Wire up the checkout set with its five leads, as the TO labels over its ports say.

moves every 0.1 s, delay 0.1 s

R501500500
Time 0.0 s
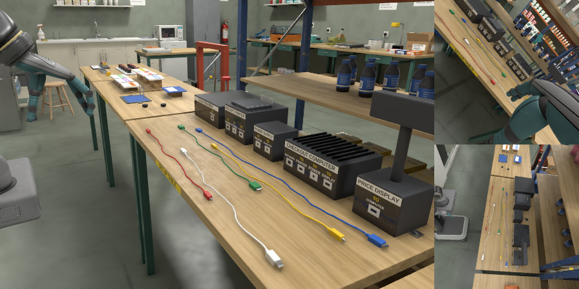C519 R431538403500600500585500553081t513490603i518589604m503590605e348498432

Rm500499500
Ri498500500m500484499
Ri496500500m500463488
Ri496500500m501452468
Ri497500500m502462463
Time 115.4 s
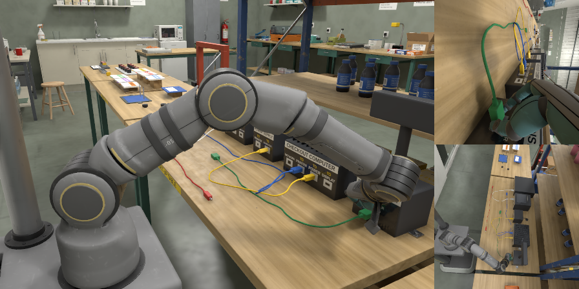C519 R588597418554577534450497586009t515522605i514549606m506538553e508526380

hold
R503500503500504499500
R503500505500508499500
R503500506499509499500
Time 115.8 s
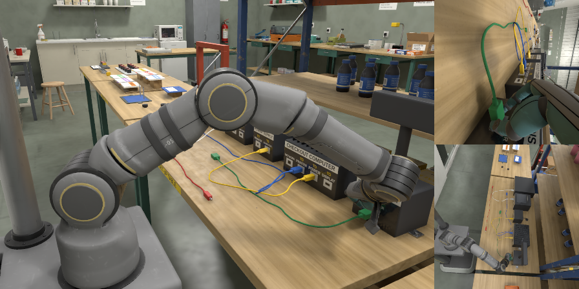C519 R588597418554577533451497587009t516522605i514549606m506538553e507525380

R503499506499508499500
R506499503499500499500
R508499500499492499500
R509499498499487499500
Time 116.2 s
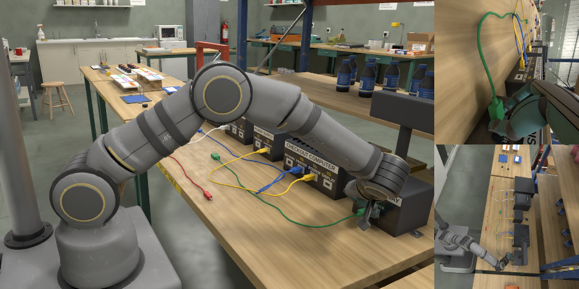C519 R588597419557577529456499590010t517521605i514549606m506538553e506524381

R509500497499488499500
R507500500499495499500
R506501502500503499500t496532486
R505501503
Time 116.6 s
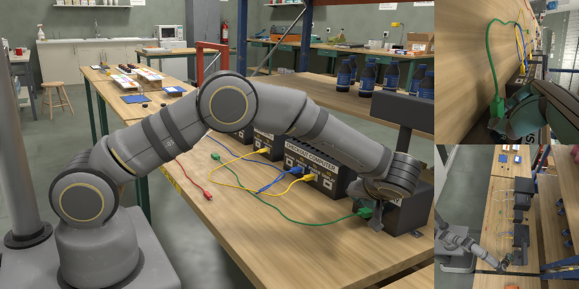C519 R589597419554577534447500585008t519523604i514550607m506538553e508527381

R505501503500505500500
hold
hold
hold
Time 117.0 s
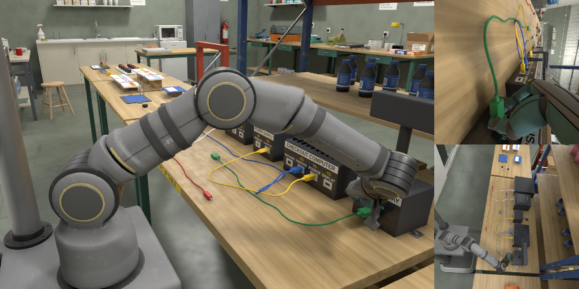C519 R588597419555578531451500587008t519523604i514550606m506538553e508525381

Rt495531487i506466480
R506501502500500499500
R507501501499498498500
R508501501498496498500
R509501500497495497500
R510501500496494497500t498531486
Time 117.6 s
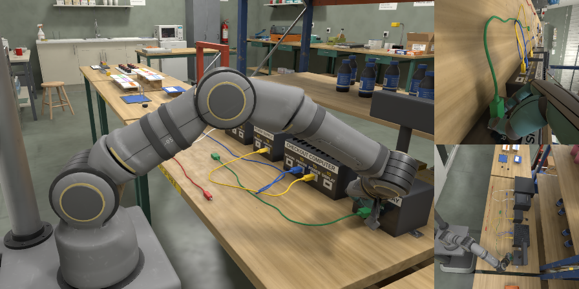C519 R589597419555578531449501586008t519523604i514550606m506538553e508526381

hold
hold
hold
hold
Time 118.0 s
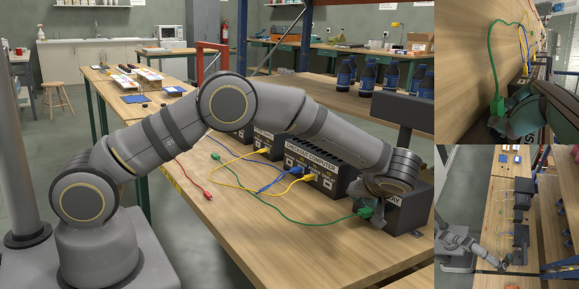C519 R589597419554578531445505583007t521525604i514551607m506538553e509527382

hold
R509501500499499498500
R510501500497497498500
R510501499496496497500
R511501499496496497500
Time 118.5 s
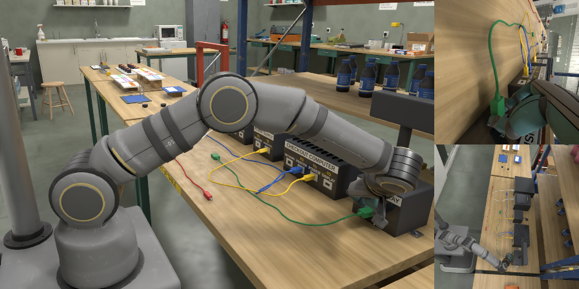C519 R589597418554578532443506582007t521525603i514552607m506538553e509528382

R510501499497497497500
R510501499
hold
hold
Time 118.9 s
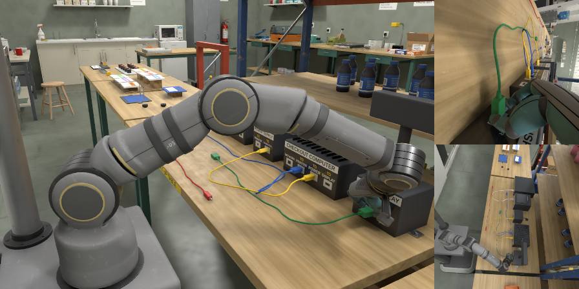C519 R589597418554578532440510579006t521527603i513553607m506538553e509529382

hold
R510502500499500498500
R510502499499499498500
R511502499499498498500
R511503499499498498500
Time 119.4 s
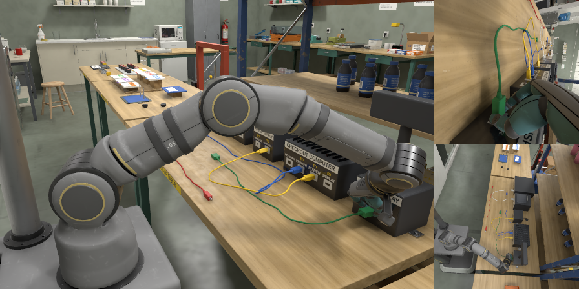C519 R590596418554578532439510578006t522528603i513554607m506538553e510529382

R511503499499498498500
hold
hold
hold
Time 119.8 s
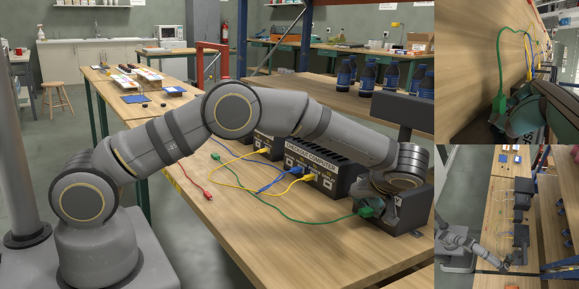C519 R590597418553578533436511576005t522529602i513555607m506538553e510531382

hold
R510501499
R511501499
R511500499500500499500
hold
R511503499
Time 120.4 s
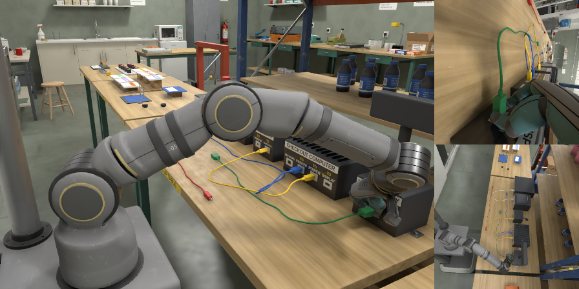C519 R590596418552578534435511575004t522530602i513556607m506538553e511531382

R511506500500500498500
R511507500
R512507500
R512505500
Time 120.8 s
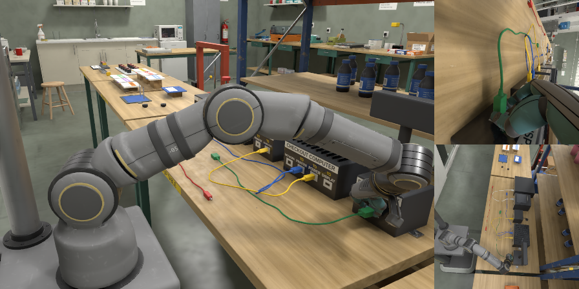C519 R590597418552578535434511574004t522531602i513556607m506538553e511532382

R512503500499501499500
Rt495522490
hold
hold
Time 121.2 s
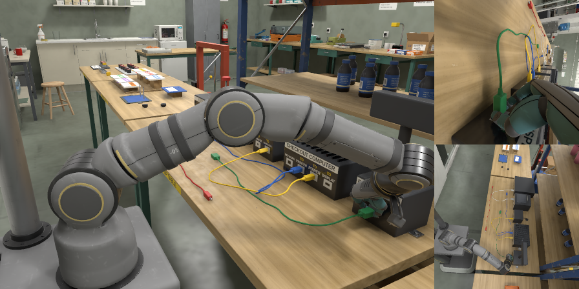C519 R590597417551578535433511574003t522532602i513557607m506538553e512533382

hold
R510503502500505498500
R510503503500508498500
R510503504501509499500
hold
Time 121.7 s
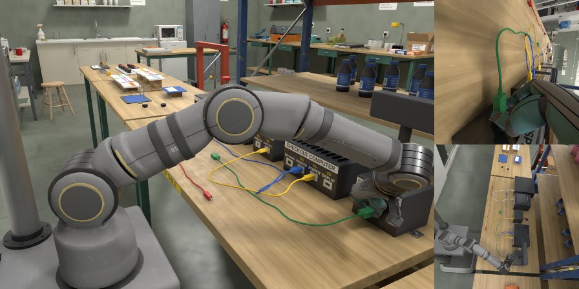C519 R590597418553578533436511576004t522531602i514557607m506538553e511531382

R513503501501499499500
R515503498501491499500
R516503496501487498500
R516503496501489498500
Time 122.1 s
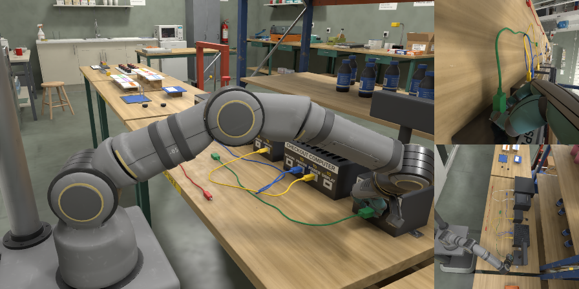C519 R591597417550578537431509572003t523533602i514558608m506538553e513536381

R513503498500496498500
R510503501500504498500
R509503502500507498500
hold
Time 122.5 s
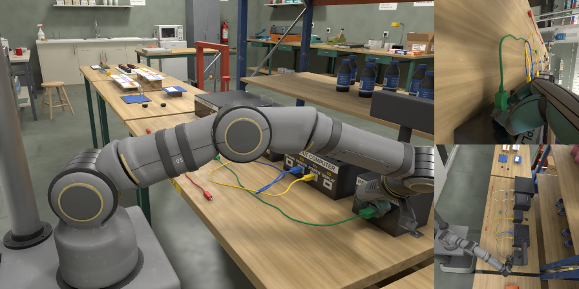C519 R592597417549578539429509570001t523535601i513561608m506538553e514538381

hold
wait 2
R510502502500503499500
R511501503
R511500503501503499500
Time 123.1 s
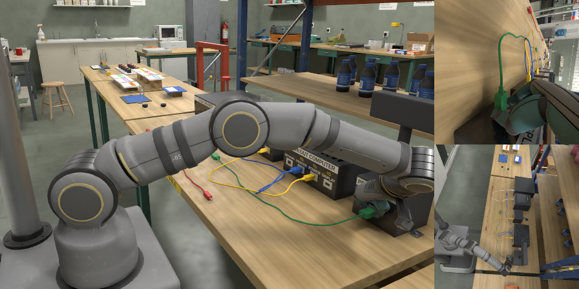C519 R591597417549578539430509571002t523535601i513561608m506538553e514537381

hold
R511503503502503499500
R511505503
R511506503
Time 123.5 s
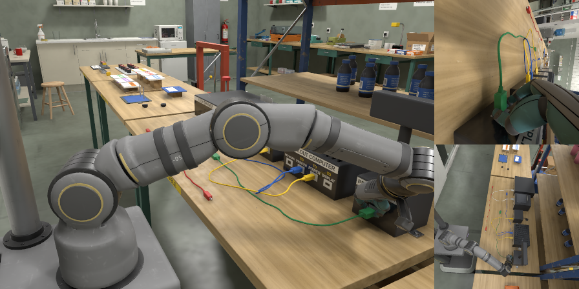C519 R592597417549578540430507571002t523535601i514561608m506538553e514538381

R512506503
R512505503
R512503503
hold
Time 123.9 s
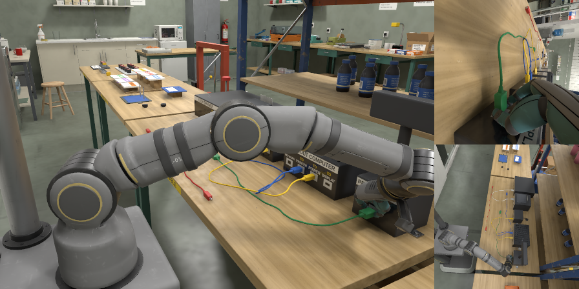C519 R592597417548578540430507571002t523535601i514561608m506538553e514539380

hold
R509503505
R507502506
R505502507
R502502508
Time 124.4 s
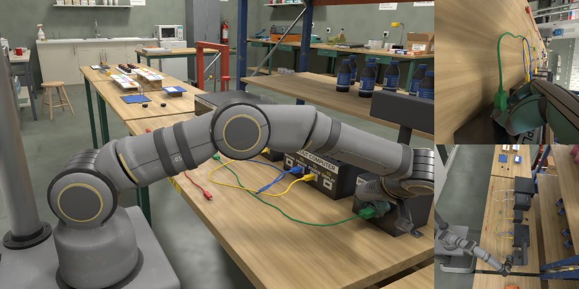C519 R591597417549578540431507572002t523535601i514560608m506538553e514537381

R500502508
R499501507
R499501506501502499500
hold
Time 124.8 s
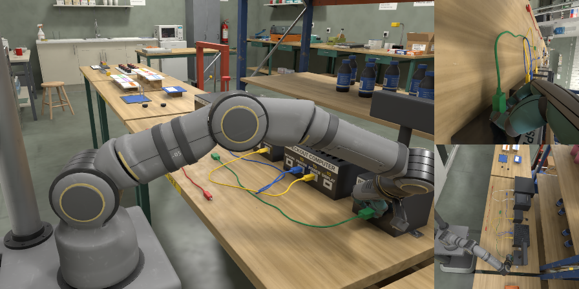C519 R590597418550578539432508573004t523530602i513555607m506538553e512534381

R501500504t494524489i507462480
hold
hold
hold
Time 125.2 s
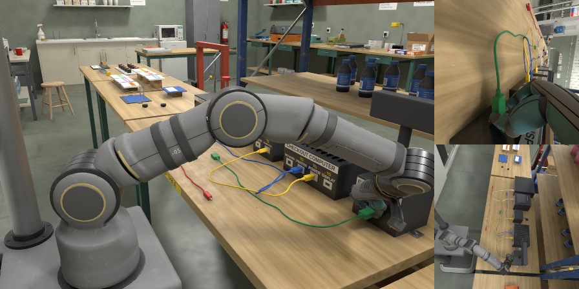C519 R590597418550577539432508573005t523528603i513554607m506538553e512533381

R501501505t496520492i505471488
Rt498507498i501490498
R499501506t500499500i500501500
R498501506i500502500
R497501505t500499500i500503500
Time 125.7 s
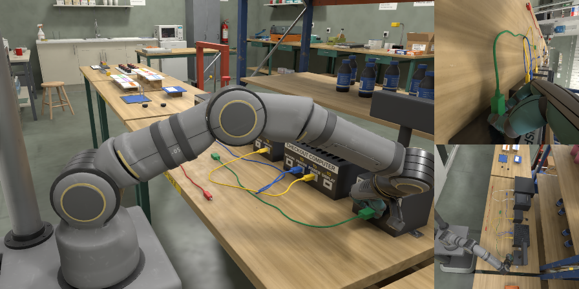C519 R590597419551577539432508573009t524525603i513555607m506538553e511532382

R495501502t499501500e498495497
R494501500e497494496
R494501499t498504499
R495501499
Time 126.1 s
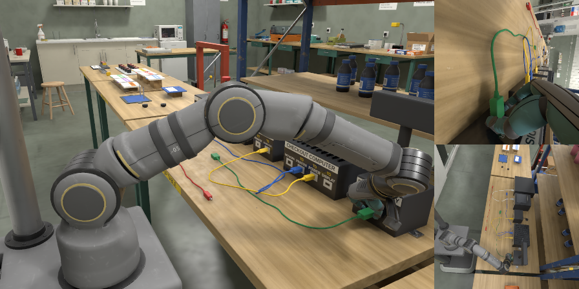C519 R588597419551577539432508573013t523522604i513557607m506538553e511531381

R496501499t499506498
hold
R499500498t497501500i499501499m500499502
Rt495499502i500499499m500498504
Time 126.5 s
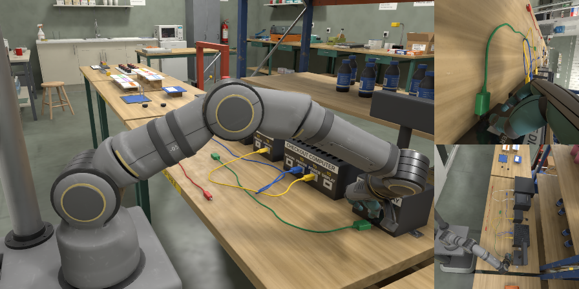C519 R587598419551577539432507573008t521527602i513557607m506538553e510530381

Rt493499502i500497499m500499506
Rt494499501m500500504
Ri500497499m500500503
R499499500t497497500i500501499
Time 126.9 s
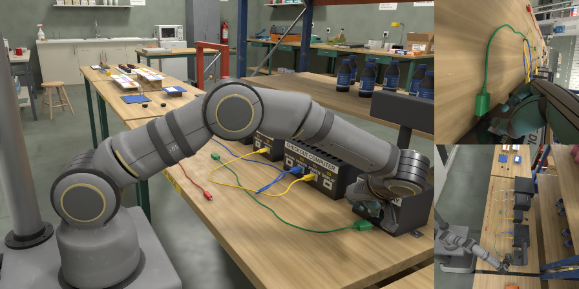C519 R587598418551577539432507573007t515526604i513554606m506536558e510530381

R496496497501502500500t498491500i500507499m499500502
R492493495502504499500t499486501i500513500
R491492494505509498500t499487500i500512500m500500502
R490493494507514496500i500508500m500500502
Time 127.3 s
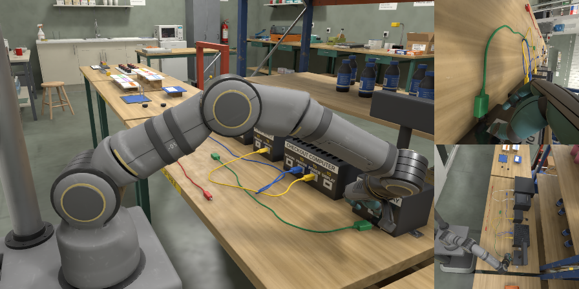C519 R586596417553576539435507576023t513514605i513564605m505536560e508526380

R491494495510519495500
R492495496510522494500
R492496496510521494500
R493497496508519494500
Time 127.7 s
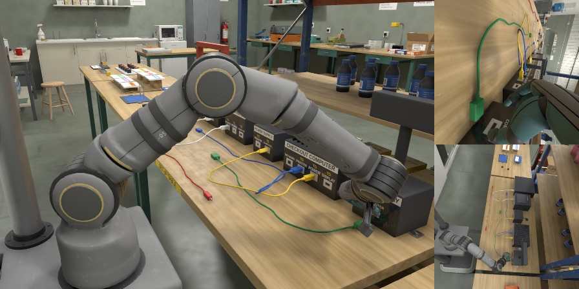C519 R584594416564569534452501588029t512510604i513568605m505536562e502518377

R494497497507516495500
R495497497505513495500
R496498498504509496500
R497499498502506497500
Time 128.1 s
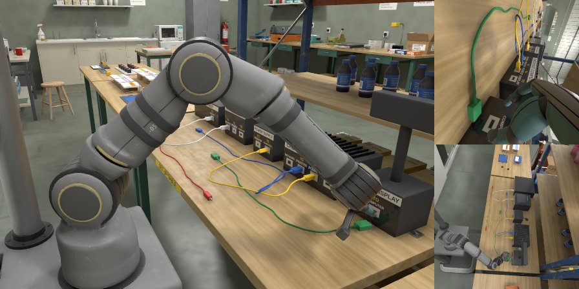C519 R582593415572563528466498594029t512510604i513568605m505536562e498514376

hold
hold
R500500500500501500500
hold
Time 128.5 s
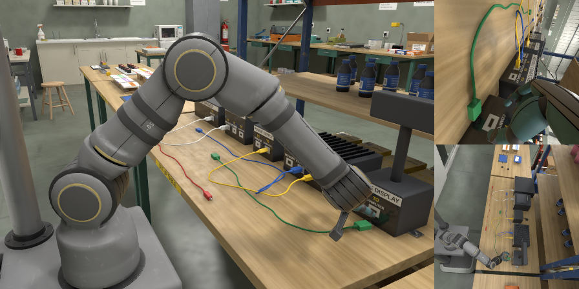C519 R582593414574562526469497595029t512510604i513568605m505536562e497513375

hold
hold
R500507500t500506500i500495500
R500514500501500500500
R500522500i500495500
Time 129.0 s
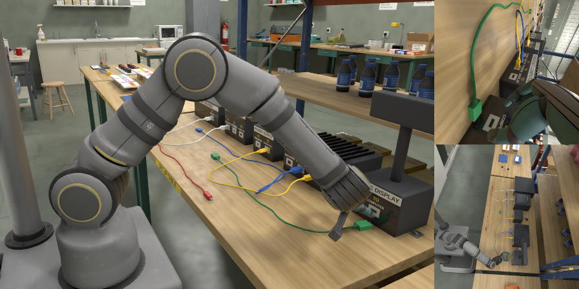C519 R582595415574562526469497595024t512514604i513565605m505536562e498513376

R500526500t500504500i500495500
R500525500t500504500i500495500
R500523500i500495500
R500517500t500504500i500495500
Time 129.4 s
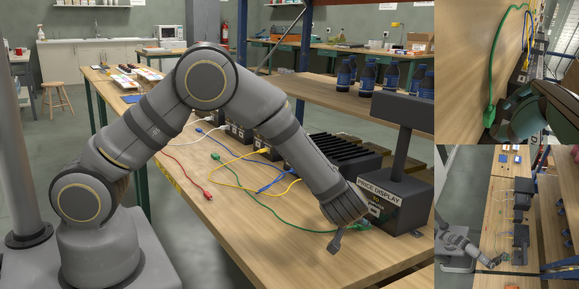C519 R582602415574562527469496595017t512518604i513559605m505536562e501517375

R500511500t500504500i500495500
Rt500504500i500495500
Rt500504500i500495500
Rt500504500i500495500
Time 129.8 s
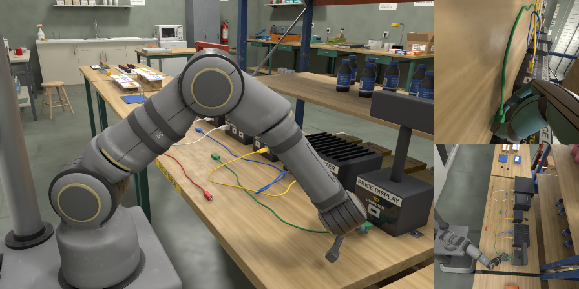C519 R582605415574562527469496595011t512522604i513554606m505536562e503519375

Rt500501500i500498500
Rt501509498i502490497m500500499
Rt502518494i503482493m500500497
Rt503524491i504477489
Ri504478490m500500497
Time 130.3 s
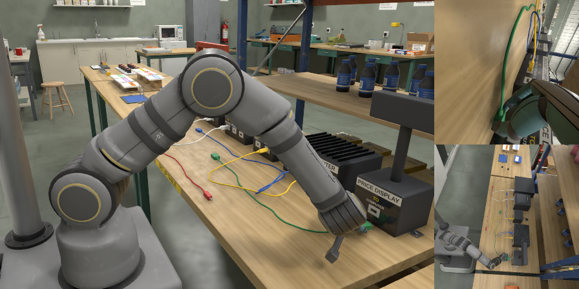C519 R582605415574562527469496595008t513524604i513552605m505536560e503519375

R499499499t503524491i504477490m500500497
R495492497500499500500
R489483493500498500500m500500497
R481471489500494500500
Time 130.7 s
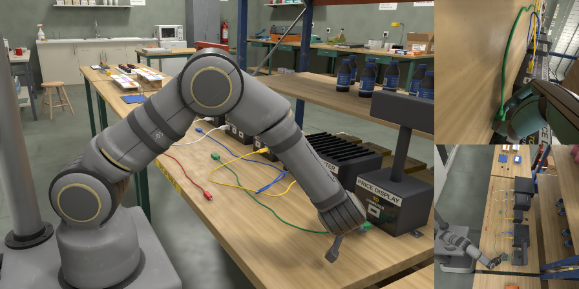C519 R581603414574561527468496595008t513524604i513552605m505536557e501517375

R475463485500490500500
R474462483501485500500m500500498
R479468484501482500500
R495487493501482501500
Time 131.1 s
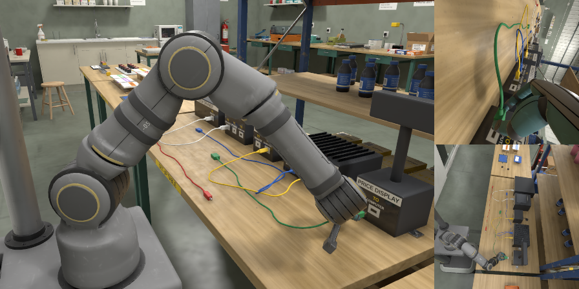C519 R573593410570561536457496590008t513524604i513552605m505536554e495511373

R513504502500484501500m500501499
R523516509500488501500
R525518511
R520515510
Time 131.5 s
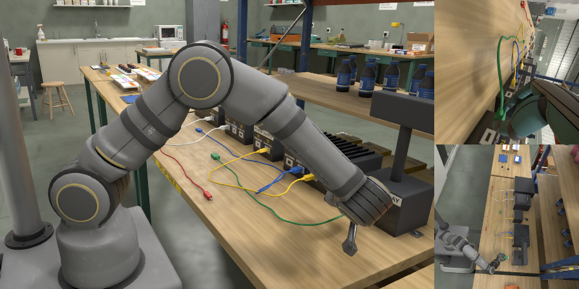C519 R577595411564562546444495583008t513524604i513552605m505537553e502518373

R514511507
R509506505
hold
hold
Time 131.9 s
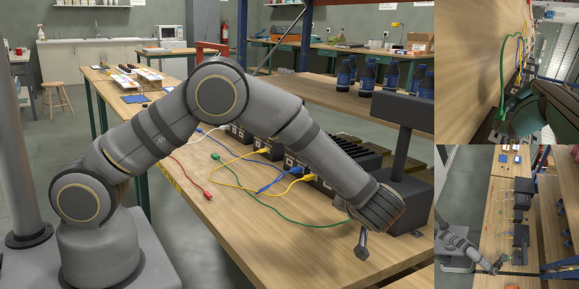C519 R581598413563562547444495582008t513524604i513552605m505537553e505521373

hold
hold
R502500500499499500500
R505500501497499500500
R506500501
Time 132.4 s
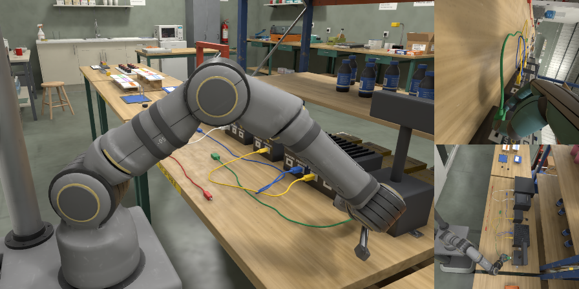C519 R582598413563562547443496582008t513524604i513552605m505537553e505522374

R506500502
R505500502
R505500502
R505500502
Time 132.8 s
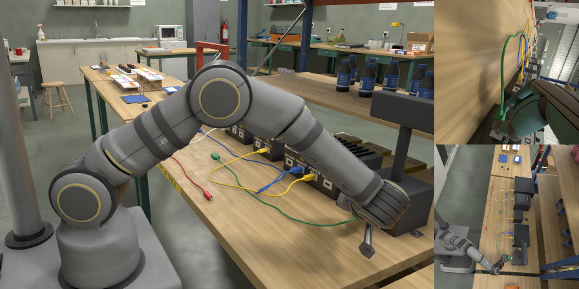C519 R583598414563563546443498582008t513524604i513552605m505537553e506523374

R505499502
R506499503
R507499503
hold
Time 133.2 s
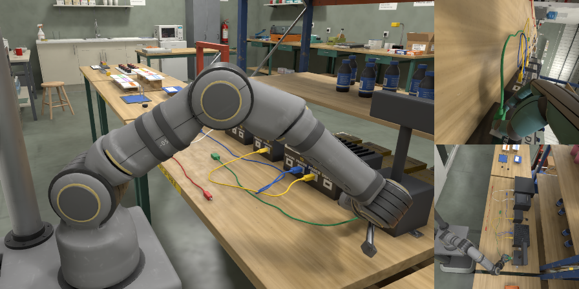C519 R584598414563563546443498582008t514524604i513552605m505537553e506524375

hold
hold
Rt500523492m500501499
hold
hold
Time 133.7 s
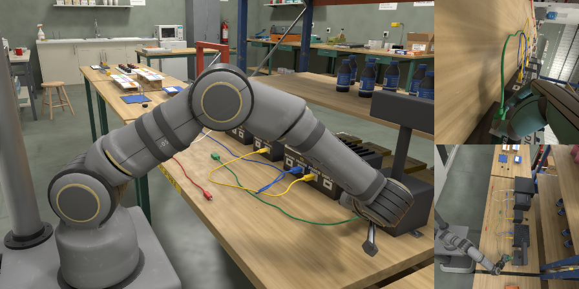C519 R584597415563563546443498582008t514524604i513553605m505538553e507524375

R506501502499501499500t501528488i506471486
R507501503t501530487i506470485
R508501504i506470484
R509501504499501499500
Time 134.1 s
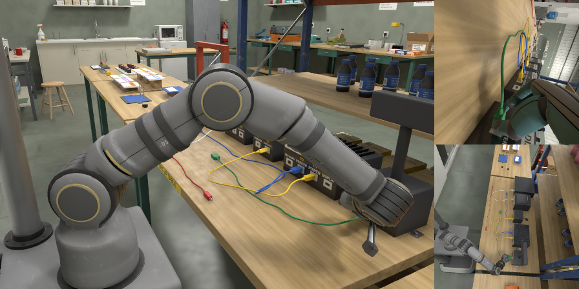C519 R585597415563563545443498582008t514525604i513552605m505538552e507524375

R509500505499503499500
R508501506499506499500
R506501507499508499500
R503501505500508499500
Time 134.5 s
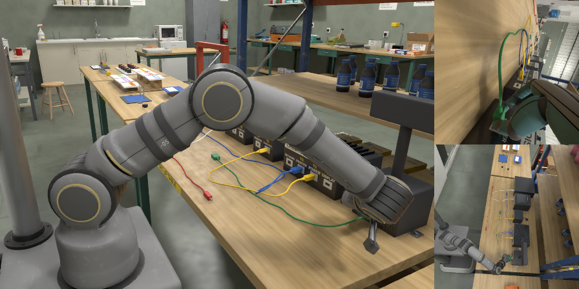C519 R586598416565563543445500584008t512524604i513552605m505538552e506523376

R503500504500506499500
R504501503500504500500
R504500503
hold
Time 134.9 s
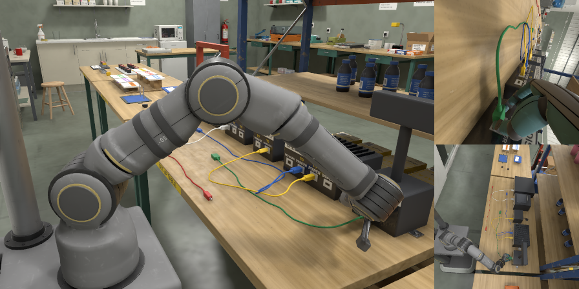C519 R586598416568563539450500587008t512524604i513552605m505538552e505522376

hold
hold
R505500503500502500500
R505500505501503500500t503531486i505471485
R506500506501504500500
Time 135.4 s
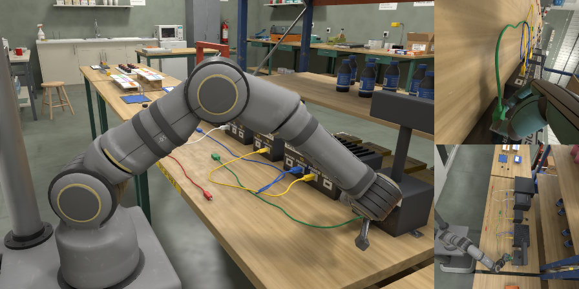C519 R586597416568563538451500587008t512524604i513552605m505538552e505521376

R506500506502504500500
R506500506501503500500
hold
hold
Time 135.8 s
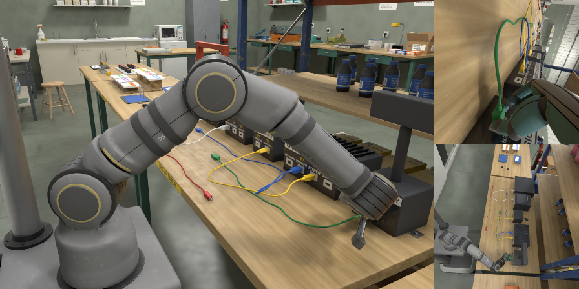C519 R586597417569563536455499589008t514524604i514552605m505538552e504521376

hold
R506501506500504500500
R506501508500507500500
R505501509500509499500
